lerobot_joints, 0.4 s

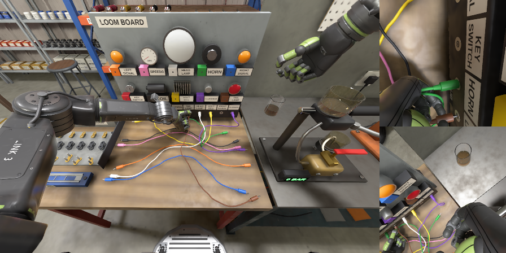R joints 104 61 -67 98 -76 96 -63, 474 -237 348, 8 81 -58, 45 -55 -71, 11, tips 18 28 106, 17 65 107, 6 44 74, -10 40 66, -21 39 60. L joints 91 23 -114 87 -118 34 27, 616 -3 49, 63 -73 -26, 0 -33 94, 1, tips 17 -35 107, 19 -57 109, 7 -46 62, -10 -43 56, -22 -42 51. Torso joints 418. Base. Head 0 47. Camera 103 -2 526, 68 0 -73, 0 -100 0
{"right_j1.pos": 104.1, "right_j2.pos": 60.8, "right_j3.pos": -67.1, "right_j4.pos": 97.7, "right_j5.pos": -76.2, "right_j6.pos": 96.0, "right_j7.pos": -63.0, "right_grip.pos": 12, "right_thumb_x.pos": 17.8, "right_thumb_y.pos": 28.2, "right_thumb_z.pos": 106.4, "right_index_x.pos": 17.5, "right_index_y.pos": 65.0, "right_index_z.pos": 107.5, "right_middle_x.pos": 6.1, "right_middle_y.pos": 44.0, "right_middle_z.pos": 74.2, "right_ring_x.pos": -9.6, "right_ring_y.pos": 39.7, "right_ring_z.pos": 66.1, "right_little_x.pos": -21.3, "right_little_y.pos": 39.0, "right_little_z.pos": 59.7, "left_j1.pos": 90.6, "left_j2.pos": 23.3, "left_j3.pos": -113.5, "left_j4.pos": 86.7, "left_j5.pos": -117.9, "left_j6.pos": 34.0, "left_j7.pos": 26.7, "left_grip.pos": 1, "left_thumb_x.pos": 16.5, "left_thumb_y.pos": -35.4, "left_thumb_z.pos": 106.7, "left_index_x.pos": 18.6, "left_index_y.pos": -56.6, "left_index_z.pos": 109.3, "left_middle_x.pos": 6.6, "left_middle_y.pos": -45.6, "left_middle_z.pos": 62.3, "left_ring_x.pos": -9.9, "left_ring_y.pos": -42.9, "left_ring_z.pos": 56.1, "left_little_x.pos": -21.9, "left_little_y.pos": -42.0, "left_little_z.pos": 51.0, "t1.pos": 417.7, "forward.pos": 0.0, "left.pos": 0.0, "turn_left.pos": 0.0, "pan.pos": 0.0, "tilt.pos": 47.1}

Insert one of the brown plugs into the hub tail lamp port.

{"right_j1.pos": 104.0, "right_j2.pos": 60.6, "right_j3.pos": -67.2, "right_j4.pos": 97.4, "right_j5.pos": -76.3, "right_j6.pos": 95.9, "right_j7.pos": -63.2, "right_grip.pos": 12, "right_thumb_x.pos": 17.9, "right_thumb_y.pos": 28.2, "right_thumb_z.pos": 106.4, "right_index_x.pos": 17.0, "right_index_y.pos": 65.1, "right_index_z.pos": 107.5, "right_middle_x.pos": 6.0, "right_middle_y.pos": 44.0, "right_middle_z.pos": 74.3, "right_ring_x.pos": -9.7, "right_ring_y.pos": 39.7, "right_ring_z.pos": 66.2, "right_little_x.pos": -21.0, "right_little_y.pos": 39.0, "right_little_z.pos": 60.2, "left_j1.pos": 90.6, "left_j2.pos": 22.0, "left_j3.pos": -113.5, "left_j4.pos": 82.5, "left_j5.pos": -113.6, "left_j6.pos": 32.8, "left_j7.pos": 22.0, "left_grip.pos": 0, "left_thumb_x.pos": 19.5, "left_thumb_y.pos": -53.8, "left_thumb_z.pos": 95.1, "left_index_x.pos": 22.5, "left_index_y.pos": -37.6, "left_index_z.pos": 95.7, "left_middle_x.pos": 6.6, "left_middle_y.pos": -45.1, "left_middle_z.pos": 62.7, "left_ring_x.pos": -10.2, "left_ring_y.pos": -42.4, "left_ring_z.pos": 56.5, "left_little_x.pos": -21.5, "left_little_y.pos": -42.0, "left_little_z.pos": 50.9, "t1.pos": 417.7, "forward.pos": 0.0, "left.pos": 0.0, "turn_left.pos": 0.0, "pan.pos": 0.1, "tilt.pos": 47.1}
